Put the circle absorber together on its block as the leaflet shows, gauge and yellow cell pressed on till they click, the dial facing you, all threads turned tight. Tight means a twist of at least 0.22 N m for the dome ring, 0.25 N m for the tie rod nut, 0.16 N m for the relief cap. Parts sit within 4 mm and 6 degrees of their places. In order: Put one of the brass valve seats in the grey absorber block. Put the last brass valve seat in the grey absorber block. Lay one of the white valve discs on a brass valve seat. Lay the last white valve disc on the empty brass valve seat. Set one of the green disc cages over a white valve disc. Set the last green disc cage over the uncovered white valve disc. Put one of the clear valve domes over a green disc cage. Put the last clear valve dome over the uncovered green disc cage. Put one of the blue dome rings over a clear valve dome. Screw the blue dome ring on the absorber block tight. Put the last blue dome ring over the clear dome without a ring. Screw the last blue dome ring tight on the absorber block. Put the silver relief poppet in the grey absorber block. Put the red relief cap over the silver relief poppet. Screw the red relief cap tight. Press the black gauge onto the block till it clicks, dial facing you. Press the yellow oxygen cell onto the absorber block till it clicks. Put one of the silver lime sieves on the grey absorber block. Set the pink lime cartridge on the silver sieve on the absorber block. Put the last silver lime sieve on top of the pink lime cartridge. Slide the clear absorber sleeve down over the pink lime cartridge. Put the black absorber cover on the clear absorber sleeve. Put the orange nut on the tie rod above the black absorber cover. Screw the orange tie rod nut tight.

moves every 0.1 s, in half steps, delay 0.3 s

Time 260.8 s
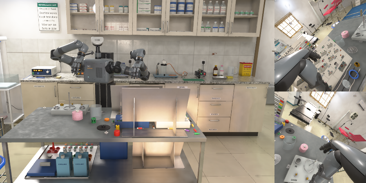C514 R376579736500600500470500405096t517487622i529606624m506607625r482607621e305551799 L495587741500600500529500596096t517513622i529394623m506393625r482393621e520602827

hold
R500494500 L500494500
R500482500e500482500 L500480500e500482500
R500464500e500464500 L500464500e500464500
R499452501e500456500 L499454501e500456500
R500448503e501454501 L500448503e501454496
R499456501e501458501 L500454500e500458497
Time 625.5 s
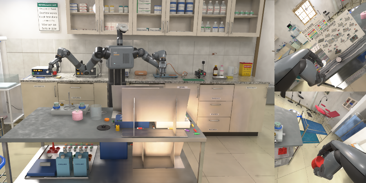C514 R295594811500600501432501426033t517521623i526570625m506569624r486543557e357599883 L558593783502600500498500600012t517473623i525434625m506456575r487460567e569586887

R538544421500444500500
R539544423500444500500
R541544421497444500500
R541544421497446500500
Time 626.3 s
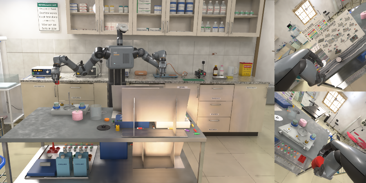C514 R311614777499600501508501400033t517521623i526570625m506569624r486543557e351599869 L558593783502600500498500600012t517473623i525434625m506456575r487460567e569586887

R538544424499446501500
R538542424499446501500
R539542426500446500500
R538542430500446500500
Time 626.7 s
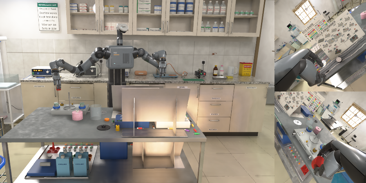C514 R319622762500600501544501410033t517521623i526570625m506570624r486543557e347597859 L558593783502600500498500600012t517473623i525434625m506456575r487460567e569586887

R535540433499444499500
R532538435499444499500
R528534445499448501500
R520528458499452501500
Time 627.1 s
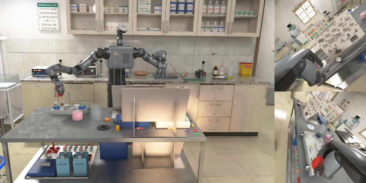C514 R328633744500600502580501441033t517521623i526570625m506569624r486543557e345592834 L558593783502600500498500600012t517473623i525434625m506456575r487460567e569586887

R512514478499472501500
R503502494499492501500
R500500503500498500500
hold
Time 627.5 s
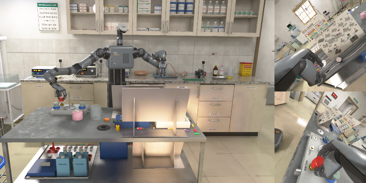C514 R333639734499600501595501470033t517521623i526570625m506570624r486543557e349585816 L558593783502600500498500600012t517473623i525434625m506456575r487460567e569586887

hold
R500510500
R500518503
R500520503
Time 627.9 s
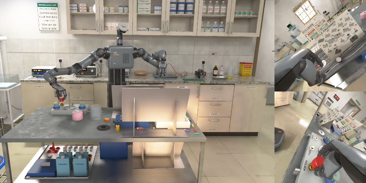C514 R333639735499600501596501471033t517521623i526570625m506570624r486543557e349585815 L558593783502600500498500600012t517473623i525434625m506456575r487460567e569586887

R499518501t502514497
R500516500
R501516499
R500516500
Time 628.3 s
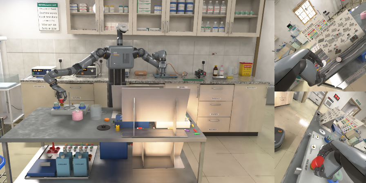C514 R333643735499600501596501471033t517521623i526570625m506570624r486543557e350586815 L558593783502600500498500600012t517473623i525434625m506456575r487460567e569586887

R500516500
hold
hold
R500504500500542500500
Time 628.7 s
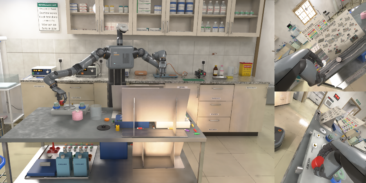C514 R333647735499600501596501471033t517521623i526570625m506570624r486543557e351586814 L558593783502600500498500600012t517473623i525434625m506456575r487460567e569586887

R500504500500584500500
R500504503500598500500
R499504501500598500500e517560592
R500504500499598499500
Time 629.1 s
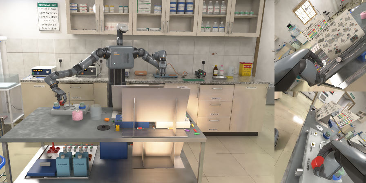C514 R333647735499600501587502451033t517521623i526570625m506569624r486543557e350589818 L558593783501600500498500600012t517473623i525434625m506456575r487460567e569586887

R500504500499600499500
R500504500500600500500e553550540
R500504500499598501500
R500504500499598501500
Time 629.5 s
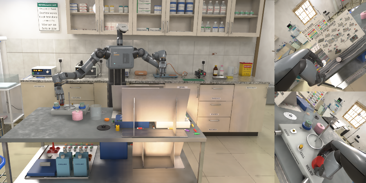C514 R333647735500600502522501402033t517521623i526570625m506570624r486543557e354604840 L558593783502600500498500600012t517473623i525434625m506456575r487460567e569586887

R500504500500598500500
R499504499501598501500
R499504499501598501500
R499502499500600503500
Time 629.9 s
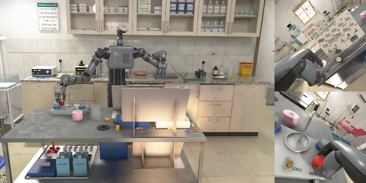C514 R333647735501600500450501414033t517521623i526570625m506570624r486543557e369614840 L558593783502600500498500600012t517473623i525434625m506456575r487460567e569586887

R499502499501600501500
R497504500501600501500
R499504499501592501500
R499502499501556501500
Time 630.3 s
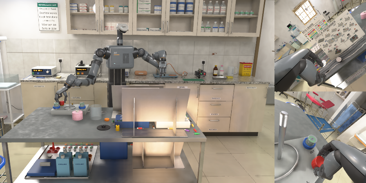C514 R333647735501600500404501471033t517521623i526570625m506570624r486543557e383615827 L558593783502600500498500600012t517473623i525434625m506456575r487460567e569586887

R499502499501520501500
hold
hold
R497502500500498500500t501511498i500496499m500495499
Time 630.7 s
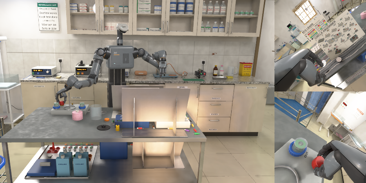C514 R333647735500600500401500514033t516521623i526570625m506570624r486543557e388611815 L558593783502600500498500600012t517473623i525434625m506456575r487460567e569586887

R497502500500496500500t500504500i500499500m500498500
R497502500500494500500t500499500i500501500m500501500
R499502499500494500500t500499500i500501500
R500502500500494500500t500499500i500502500m500502500
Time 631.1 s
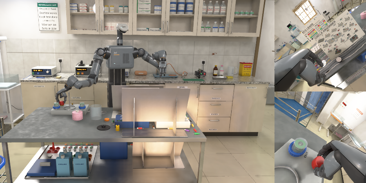C514 R333647735499600500401499513033t516520623i526570625m506570624r486543557e388612816 L558593783501600500498500600012t517473623i525434625m506456575r487460567e569586887

R500502500500488500500t500498500i500503500m500503500
R501498501500456500500t500496500i501506500m500506500r500499502
R503496503501424499500t500496500r500499505e469522569
R501496504501412499500t500499500m500504500r500499505
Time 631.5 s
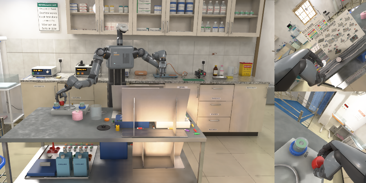C514 R332648734499600500400499506038t516518623i526573625m506572624r486543557e387612818 L558593783502600500498500600012t517473623i525434625m506456575r487460567e569586887

R500496503500410500500r500499505
R499498501499408499500r500499505
R500500500499408499500r500499504e437488559
R497498500499408499500r500499503
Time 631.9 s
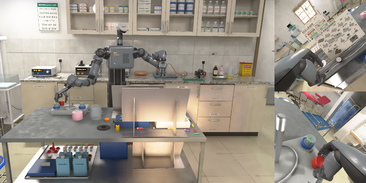C514 R333647735500600502411500454046t516515623i526577625m506577624r487542561e382616829 L558593783501600500498500600012t517473623i525434625m506456575r487460567e569586887

R499498501499408499500
R499498501499408499500
R497498500499408499500
R499498499499408499500e441452479
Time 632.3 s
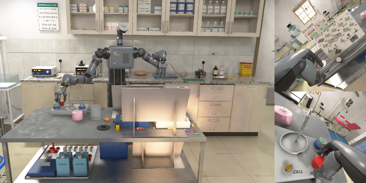C514 R333648735499600502470501405046t516516623i526578625m506578624r487540566e365612842 L558593783502600500498500600012t517473623i525434625m506456575r487460567e569586887

R499498499500408497500t500503500i500497500m500497500
R499496499500408497500t500505500i500495500m500495500
R499496499500408497500
R500498497500408497500t500504500i500495500m500495500
